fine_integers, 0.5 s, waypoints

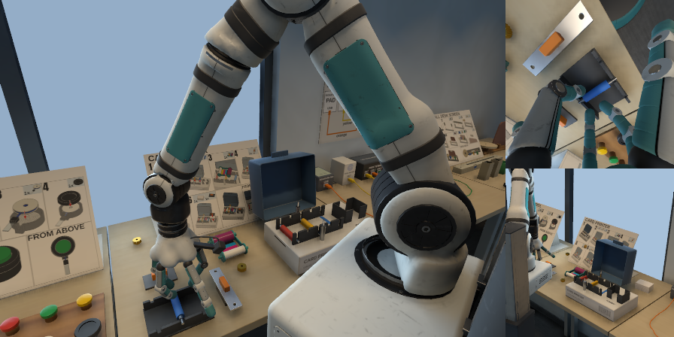R 445 186 79, 0 -2 -100, 35 94 -2, 33, tips 0 -24 147, 112 -37 129, 14 20 147, -14 20 147, -113 -37 129. Base. Camera -18 434 567, 64 -67 -37, -72 -69 1
44537,18588,7869,5551,30904,-268,3305,0,-2426,14651,11229,-3672,12950,1445,2006,14662,-1435,1996,14664,-11255,-3682,12941,0,0,0

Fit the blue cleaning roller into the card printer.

44945,20096,6666,5550,30900,-18,3268,0,-2402,14654,11234,-3678,12942,1433,1977,14650,-1424,1965,14651,-11204,-3602,12994,0,3,1
